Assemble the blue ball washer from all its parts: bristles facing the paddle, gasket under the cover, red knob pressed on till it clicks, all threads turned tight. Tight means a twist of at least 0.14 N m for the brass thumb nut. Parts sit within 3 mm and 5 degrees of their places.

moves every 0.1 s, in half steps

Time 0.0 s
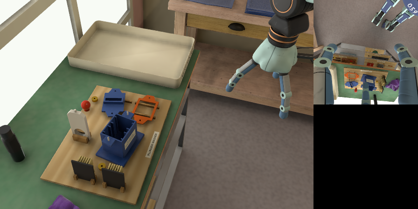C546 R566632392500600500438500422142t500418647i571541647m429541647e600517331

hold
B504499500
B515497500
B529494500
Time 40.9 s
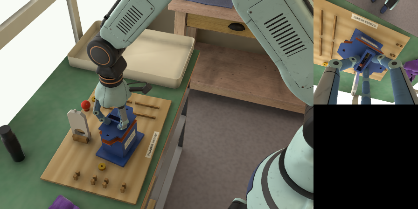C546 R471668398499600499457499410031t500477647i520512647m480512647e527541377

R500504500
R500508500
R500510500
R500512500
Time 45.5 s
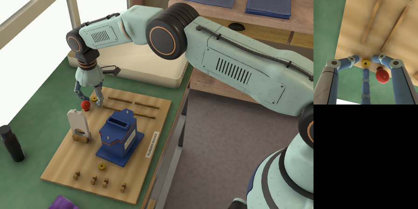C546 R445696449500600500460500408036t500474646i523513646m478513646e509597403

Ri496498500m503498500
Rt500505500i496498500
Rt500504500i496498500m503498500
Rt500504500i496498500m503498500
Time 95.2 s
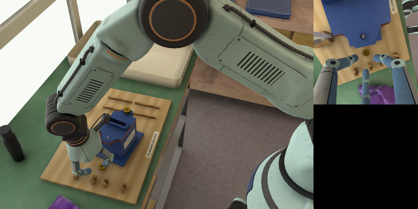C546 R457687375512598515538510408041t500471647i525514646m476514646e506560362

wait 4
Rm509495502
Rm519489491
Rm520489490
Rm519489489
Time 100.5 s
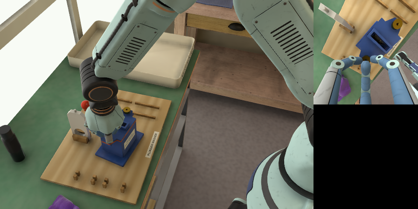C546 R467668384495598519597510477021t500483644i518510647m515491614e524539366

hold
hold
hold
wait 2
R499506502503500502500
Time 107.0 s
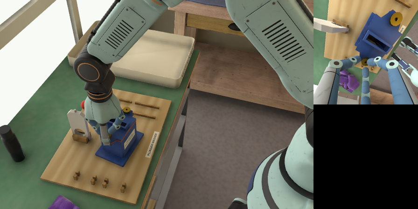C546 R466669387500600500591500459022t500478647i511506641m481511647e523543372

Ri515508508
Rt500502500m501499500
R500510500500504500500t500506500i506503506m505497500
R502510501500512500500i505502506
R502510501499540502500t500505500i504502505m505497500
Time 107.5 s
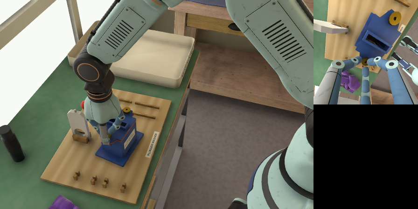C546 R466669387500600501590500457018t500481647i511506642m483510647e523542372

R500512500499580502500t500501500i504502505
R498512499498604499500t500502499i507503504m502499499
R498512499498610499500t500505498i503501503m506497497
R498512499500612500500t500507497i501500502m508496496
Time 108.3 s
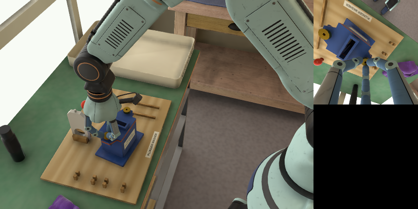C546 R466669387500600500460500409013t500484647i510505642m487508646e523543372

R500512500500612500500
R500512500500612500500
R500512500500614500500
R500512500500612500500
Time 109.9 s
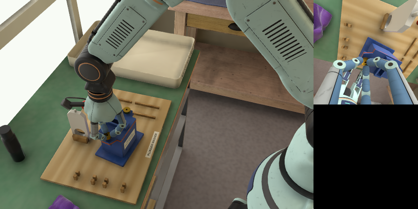C546 R466669387499600501549500587012t500484646i509506642m487508646e523542372

R501512498498612499500
R501512498498612499500
R501512498498614499500
R501512498498584499500
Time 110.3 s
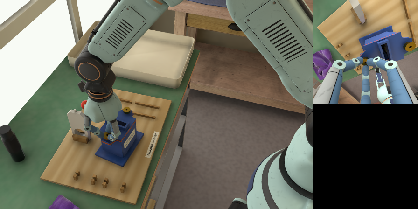C546 R466669387499600500598501522012t500484646i510506642m487508646e523542372

R500512497501538498500
hold
R500512500498502499500t501505498i499501501
R500512500
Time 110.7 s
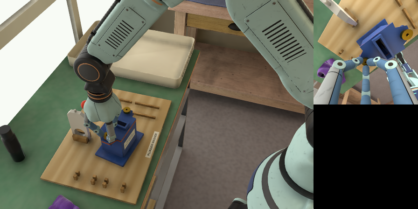C546 R466669387500600501600500494012t500484646i510506642m487508646e523543372

Rt501504498m504496498
R500510497500496500500t500502499m502498499
R500510497500488500500t500499500i500500501m499500500
R501510498500462500500t500498500i502501500m498501500
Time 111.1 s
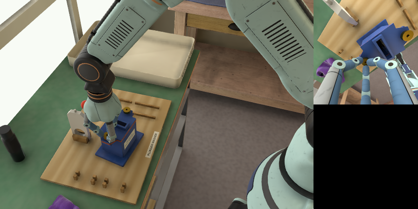C546 R466669387500600501600500498013t500484646i509506642m486508646e523543372

R500510500498426499500t500496500i504502501m496502500
R498510499498404499500t500496500i505503501
R498508499500396500500m497502500
R500506497500396500500i507502503
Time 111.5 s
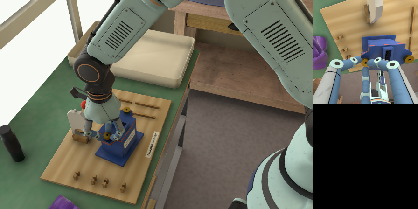C546 R466670387500600501581500559019t500479647i509508639m483510646e522543372

R498504499498396499500i508501504
R500506500498394499500i509500505
R498506499497394500500i510500505
R498506499498394499500i511500506
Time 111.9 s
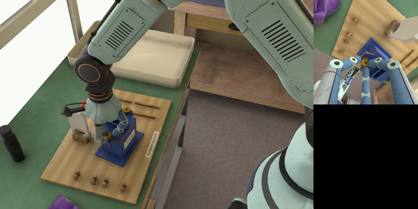C546 R466670387500600500516500599021t500479647i510509639m482511646e522543372

R498506499500396500500i512500506
R498506499500396500500
R498506499498396499500i514500507
R500506497498394499500i514500507
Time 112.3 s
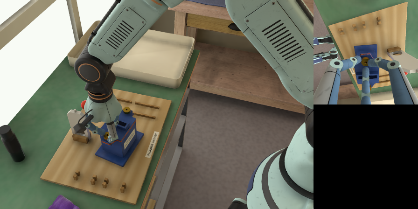C546 R466670388500600500442499582021t500479647i510508640m482511646e522543372

R500506497500394500500i515501507
R500508497500394500500i516501507
R500508497500396497500
R501508496500396497500i516503507
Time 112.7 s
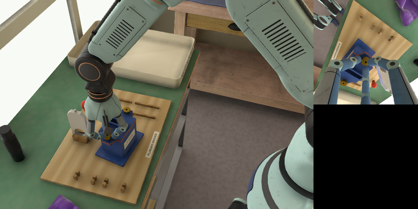C546 R466670388499600500401499517021t500479647i512507641m482511646e523543373

R501508496501396498500i516503507
R502508497501394498500i517504507
R502508497500396497500
R502510497498396499500i518505508
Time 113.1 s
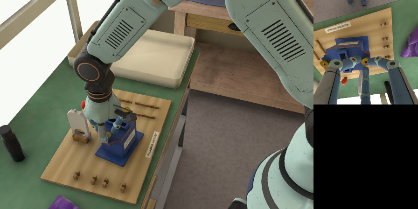C546 R465669387500600500418500443022t500479647i512506641m482511646e523543372

R502510497500394500500
R504510498501394498500i518506508
R504510498501394498500
R504510498501396498500i519507508
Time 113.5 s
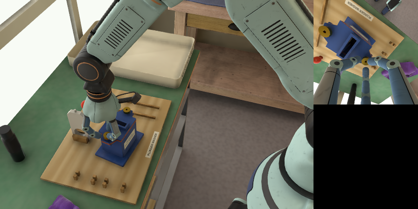C546 R465669387499600500473500404022t500479647i513506642m482511646e523543372

R506510499500394500500
R504510501500394500500
R504512501500394500500i519508507
R504512501501396498500i520508507
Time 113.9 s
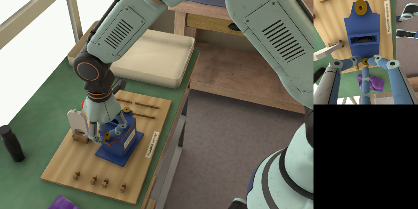C546 R465669387499600500557500418022t500479647i513507642m482511646e523543372

R503512502501396498500
R502510501500422500500
R503510502499464502500i521508508
hold
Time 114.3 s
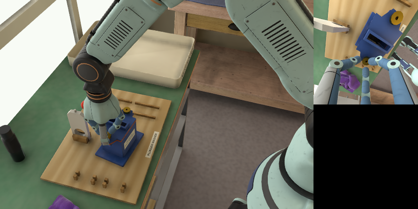C546 R465669387500600500591500459023t500479647i513508642m482511646e523543372

hold
Ri520509508
R500504500500500500500t500501500i500502500
R501500498500504500500t500505500i483494498m503498500
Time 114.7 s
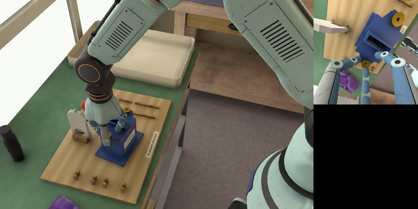C546 R466671387500600500591500459036t500479647i532515649m482511646e522543373

R500498500500510500500i482493497
R500500500500538500500t500505500i489495498m504498500
R500500500500574500500t500501499i495498498m501499500
R500500500500596500500t500504498i495498497m503498498
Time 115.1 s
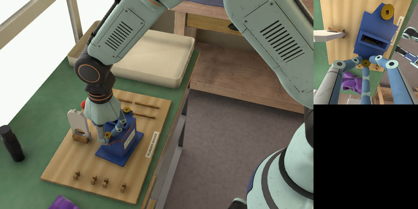C546 R466671387500600500575500434020t500482647i517509647m485509646e522543373

R500500500500602500500t500507496i492496495m507495496
R500500500500604500500t500509496i490494495m509494495
R501500498500604500500t500509496
R501500498500604500500
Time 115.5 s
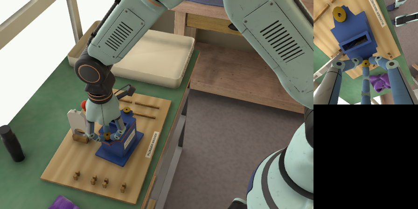C546 R466671387499600500507500400018t500483646i515508646m486508645e522543372

R501498498500604500500i491495496
R501498498500602500500
R501500498500604500500
R501500498500604500500
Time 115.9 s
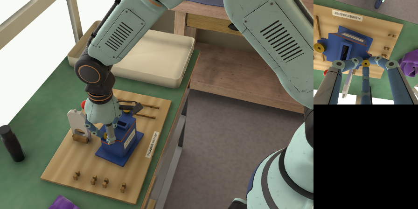C546 R466671387500600501435500424018t500483646i515508646m486508645e522543372

R501498498500604500500
R501500498500602500500
R500500500500602500500
R498498499499604502500
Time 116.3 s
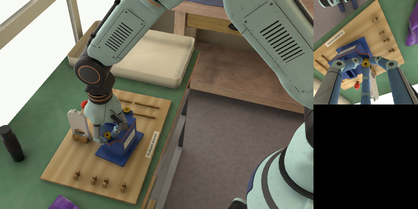C546 R466671387500600501400500492018t500483646i515509646m486508646e522543372

R500498497499604502500
R501500498500604500500
R498500499500604500500
R498498499500604500500
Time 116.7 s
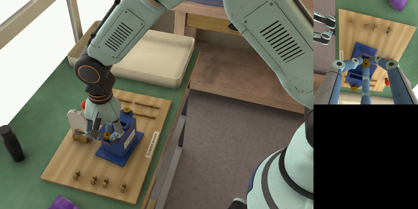C546 R466671387500600501424500565018t500483646i515509646m486509646e522543372

R500498500500602500500
R498500499500604500500i492494495m508493495
R498500499500604500500
R500498500502604501500
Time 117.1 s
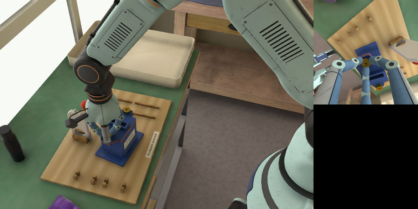C546 R466671387501600500491500600018t500484646i515509646m486508646e522543372

R500500500502604501500
R498500499499602502500
R500498500499602502500
R500498500500602500500
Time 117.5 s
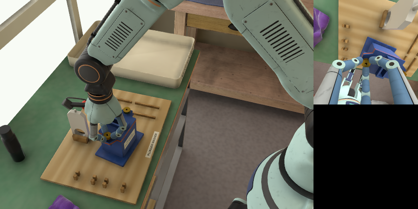C546 R466671387500600500564500577018t500484646i515509646m486508645e522543373

R500500500501604498500
R500500500500604500500i492493496m508494496
R500498500500604500500
R500498500500576500500
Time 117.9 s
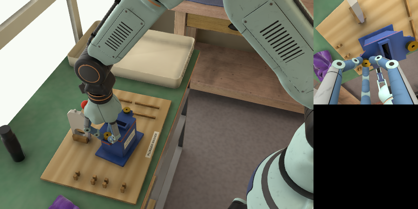C546 R466671387500600500600500510018t500483646i515508646m486508645e522543373

R500500500500534500500
R500500500500508500500
hold
Rm507494496
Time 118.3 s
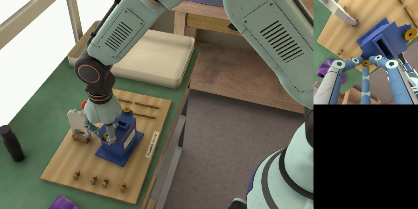C546 R466671387500600500600500494018t500483646i516508646m486508645e522543373

R500500500500496500500t500504498i496497498m503497498
R500502500500488500500t500499500i501500500m499500500
R500502500500462500500t500498500i502501500m498501500
R500502500500426500500t500496500i504502500m497502500
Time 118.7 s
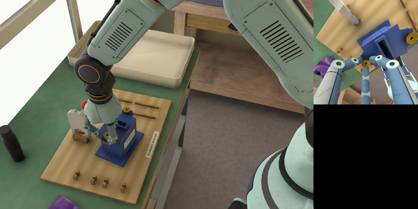C546 R466671387500600500600500508021t500482646i517509646m485508646e522543373

R500502500500404500500i503501500
R500500500500396500500
R500500500500396500500t500498500m498501500
R500500500500396500500i500501500m498501501
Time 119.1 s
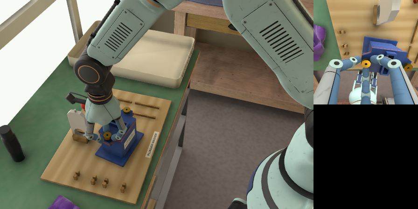C546 R466671387500600500574500567026t500479646i519510646m483510646e522543373

R500500500500396500500m498501501
R500500500500398500500
R500500500500396500500
R500502500500396500500
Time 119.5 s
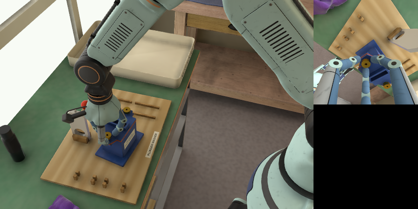C546 R466671387500600500496500600029t500478646i519511646m481511646e522543372

R500502500500398500500
R500500500500398500500
R500500500500396500500
R500500500500396500500
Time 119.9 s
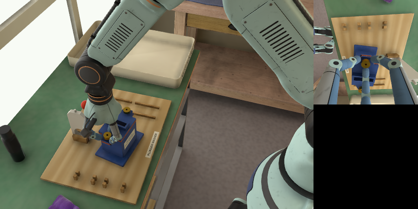C546 R466671387500600501427499568029t500478646i519511646m481511646e522543372

R500500500500396500500
R500500500500398500500
R500500500500398500500
R500500500501396498500
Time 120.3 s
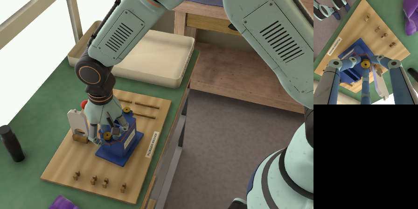C546 R466671387499600500400499497029t500478646i519511646m481511646e522543373

R500500500501396498500
R500502500500396500500
R500502500500398500500
R500500500500398500500
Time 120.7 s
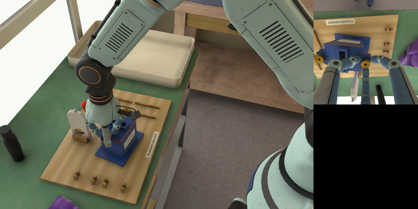C546 R466672387499600500431500428029t500478646i519511646m481511646e522543373

R500500500500396500500
R500500500500396500500
R500500500500396500500
R500500500500396500500
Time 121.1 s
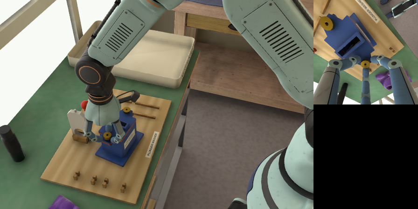C546 R466672387499600500502500400029t500478646i519511646m481511646e522544373

R500500500501396498500
R500500500501398498500
R500502500500396500500
R500502500500396500500
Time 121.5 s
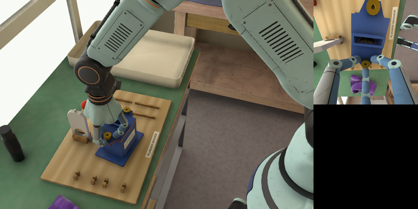C546 R466672387500600500565500424029t500478646i519511646m481511646e522544373

R500500500500424500500i501500500
R500500500500466500500
hold
hold
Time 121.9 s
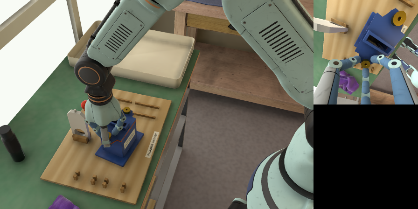C546 R466672387500600500591500459029t500478646i520511646m481511646e521544373

R500500500500506500500t500504500i496498500m504498500
R500500500500520500500
R500500500500556500500t500504500m504498500
R500500500500592500500t500504500i496498500m504498500
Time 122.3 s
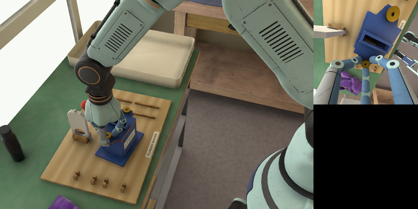C546 R466672387500600500581500441022t500481646i517509646m484509646e522544373

R500500500500608500500t500501500i499500500m501499500
R500500500500610500500t500503499i496498498m504497498
R500502500500610500500t500506497i492495495m508494495
R500502500500612500500t500508496i490495495m510493494
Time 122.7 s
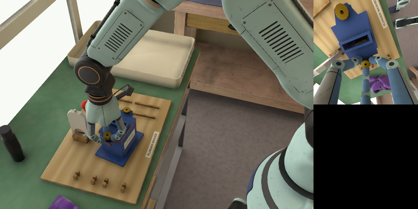C546 R466672387500600500512500401019t500482646i515508646m486509646e521544373

R500500500500610500500m509493495
R500500500500610500500
R501500498500610500500m508493495
R501500498500612500500
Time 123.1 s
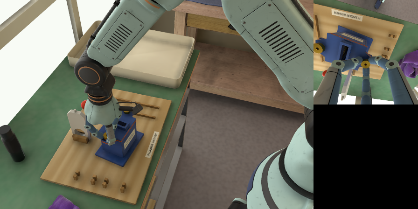C546 R466672387500600500443500418018t500483646i515508646m487509646e521544373

R500500500500610500500
R500500500500610500500
R501500498500612500500
R501500498500612500500
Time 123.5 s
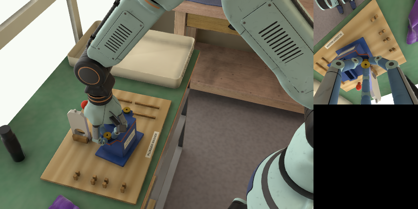C546 R466672387500600501401500487017t500483646i514508645m486509646e521544373

R501500498500612500500
R500500500500610500500
R500500500500610500500
R501500498500612500500
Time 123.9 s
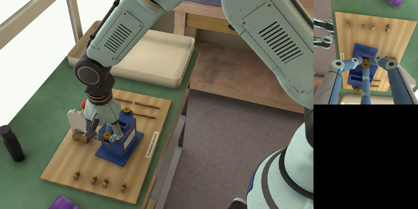C546 R466672387501600500431500572017t500483646i514508645m486509646e521544373

R501500498500612500500
R501500498502612501500
R501500498502610501500i492496496m508492495
R498500499500610500500
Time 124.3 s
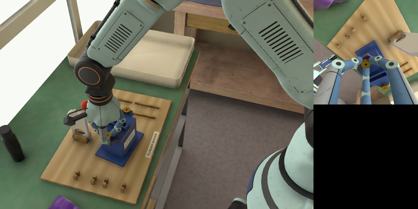C546 R466672387500600501507499600018t500483646i515508646m486509646e521544373

R498500499499612502500
R498500499500612500500
R498500499500612500500
R498500499500610500500
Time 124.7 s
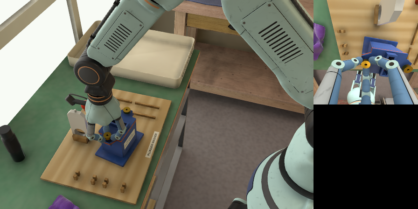C546 R466672387501600500573500569018t500483646i515508645m486509646e521544373

R500500500502610501500
R500500500502604501500m507491495
R500500500500564500500
R500500500500524500500
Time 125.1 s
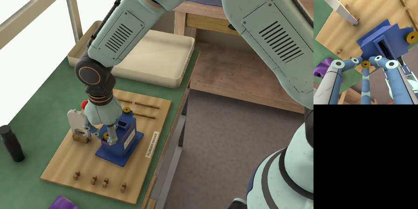C546 R466672387500600500600500497018t500483646i515508646m486508646e522544373

hold
hold
R500500500500494500500t500506498i494496497m505494497
R500500500500480500500t500502499i498499499m502498499
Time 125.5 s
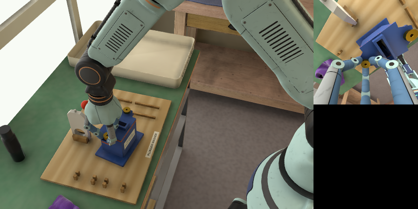C546 R466672387500600500600500497018t500482646i515509646m486508646e522544373

R498500499500448500500t500499500i501500500m499501500
R498500499500416500500t500497500i503501500m498502500
R500500500500400500500t500497500i503500500m498502500
R499500502500396500500
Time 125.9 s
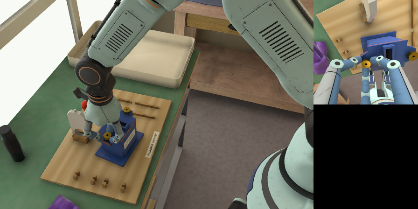C546 R466672387500600500587500550023t500480646i517511646m484509646e522544373

R499502502500396500500m499501500
R500502500500396500500t500499500i501501500m498502500
R500500500500396500500m498502501
R500500500500396500500i502501501m498502501
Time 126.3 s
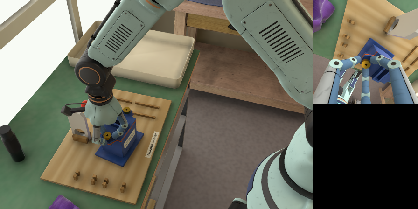C546 R466672387500600500527500596026t500478646i518511646m482510646e522544373

R500500500500396500500m498502501
R500502500500398500500
R500502500501396498500
R500502500501396498500
